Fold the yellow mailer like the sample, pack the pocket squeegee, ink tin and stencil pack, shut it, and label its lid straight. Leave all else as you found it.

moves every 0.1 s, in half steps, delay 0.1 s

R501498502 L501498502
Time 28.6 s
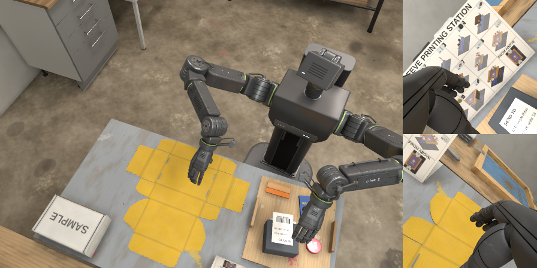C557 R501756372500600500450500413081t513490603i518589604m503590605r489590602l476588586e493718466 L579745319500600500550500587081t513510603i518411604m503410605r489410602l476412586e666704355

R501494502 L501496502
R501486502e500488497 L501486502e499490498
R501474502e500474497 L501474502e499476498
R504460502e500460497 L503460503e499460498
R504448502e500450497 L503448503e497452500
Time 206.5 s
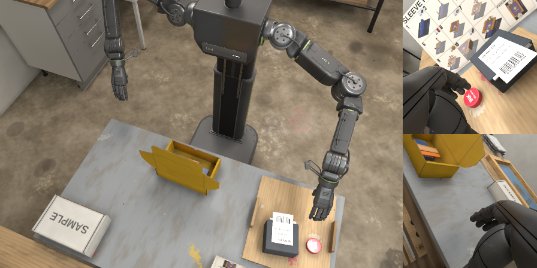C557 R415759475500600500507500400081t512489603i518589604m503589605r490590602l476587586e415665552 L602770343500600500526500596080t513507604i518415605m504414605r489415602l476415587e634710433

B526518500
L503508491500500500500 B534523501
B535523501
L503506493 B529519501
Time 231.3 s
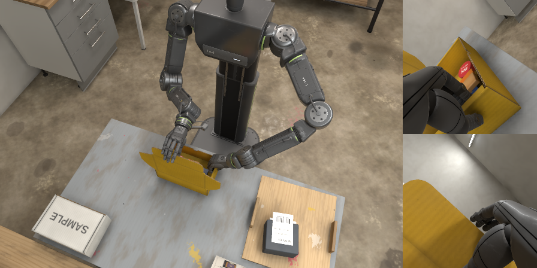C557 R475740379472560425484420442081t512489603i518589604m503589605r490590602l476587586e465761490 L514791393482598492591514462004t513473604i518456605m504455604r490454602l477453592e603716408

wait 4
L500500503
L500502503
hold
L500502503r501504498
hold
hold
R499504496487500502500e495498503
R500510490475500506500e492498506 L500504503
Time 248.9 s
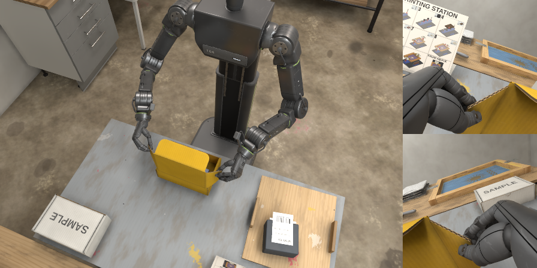C557 R448761402549553431419500442000t513533604i517545605m503544605r489542602l477541592e447761519 L515761374416552487485501599000t513468604i518456606m503457605r490459602l477460592e598763455

R553522541497540500500 L491522567500458503500e437536611
R556520531496542498500e644540516 L482520562500458503500t500489496r500499500e431526600
R561516513496544498500m500495497e641530498 L465516554501458504500e418518588
R559518507498538497500e610516496 L463518548501464504500e432510570
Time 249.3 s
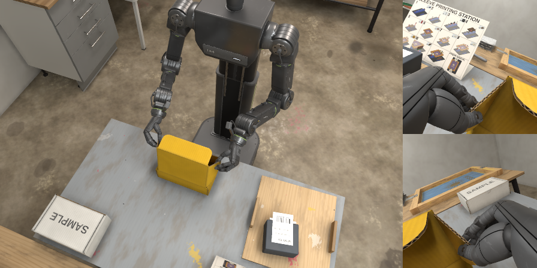C557 R456764407531551419407499464001t513532604i517546605m503545606r489541601l477541592e470768522 L513764383421551465460501592002t513469604i518455606m503456605r490459601l477460592e586769472

R548528515499524498500r500500501e561506513 L475528547500478503500e473502551
R535544525499510498500e514500537 L490544544e519498533
R524556530498500497500e483496549 L501556539500502503500e549496517
R518562529498494497500e467492550 L505564535501506504500e561492506
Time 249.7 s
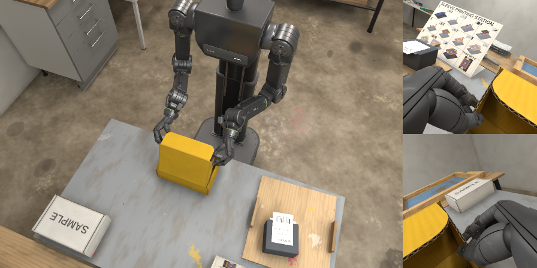C557 R462769411521549415403499475004t513531605i517550606m502546606r489541602l477541592e476769527 L512769390424549456450501587005t514471605i519452607m503456605r490459601l477460592e586769480

R514566527498490497500e470490548 L506566530501508504500e562490500
R511558522498492497500t500511496r500499499e482492537 L503556522501508504500e549490497
L499538513i498512496m500501500
R505518504 L497520507501506502500
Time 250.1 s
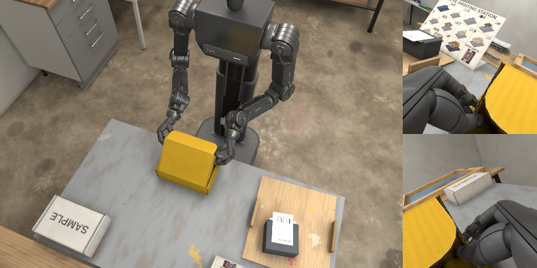C557 R464778415524547415404499472005t513531604i517550606m502546606r489540601l477541592e474767533 L514778394422546458453501588005t512472605i518452607m503456605r490459601l477460592e594767481

hold
hold
hold
Lt501489497i500509497
Lt500496499i500503499m500500499
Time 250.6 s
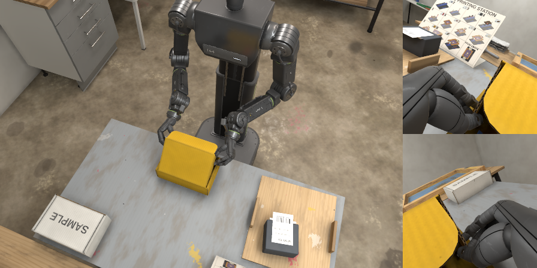C557 R464779415525547415404499472005t512530604i517550606m502545605r489540601l477541592e474767534 L513779394422546459453500589005t512472605i517452607m503456605r490459601l477460592e594767481

Lt500501500i500499500m500499500
Lt500501500i499498501m500498501r500498500l500498500
Lt500501500i499497501m500497501r500497500
Ri500489496 Lt500501499i499497500m500497500r500496500l499495501
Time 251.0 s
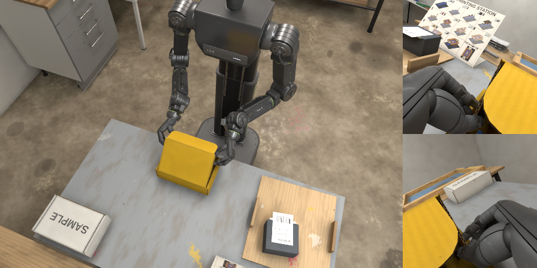C557 R464779415525547415404499472005t512530604i517550606m502545605r489540601l477541592e474767534 L513779394421546459454500589008t512474605i517452607m503456605r490458601l478460592e594767481

Ri500488496 Lt500505500i500494500m500492500r500492500l499492500
Ri500490497 Lt500510500i500485498m500488500r500487501l500478500
Lt500510500i501481497m500487500l499478499
Ri499489496m501495498 Lt500506500i501484494r500489501l500487499
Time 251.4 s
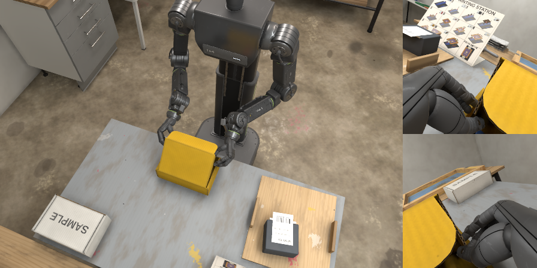C557 R464779415525547415404499472004t513530604i518549606m502544605r489540601l477541592e473767534 L513779394421547460454500589024t512480605i517442608m503445605r490447602l477445593e595767480

Ri499487495 Lt500501500i502489495l500496499
Li501502500m501498500
R503502500 Li500507502
Li499509503
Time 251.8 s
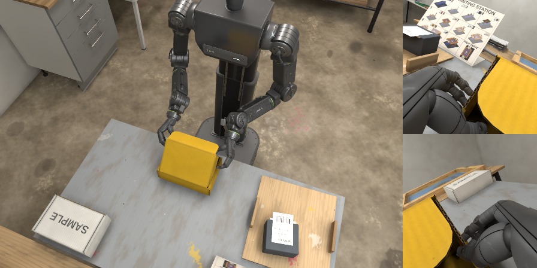C557 R464779415525547415404500472003t514530604i518548606m503544605r489540601l477541592e473767533 L513779394421547460454500589036t512483605i518432604m503438605r490439603l477437591e595767480

hold
hold
Rt499512496i499490496 L501498502i500504500
L505494507i500505500
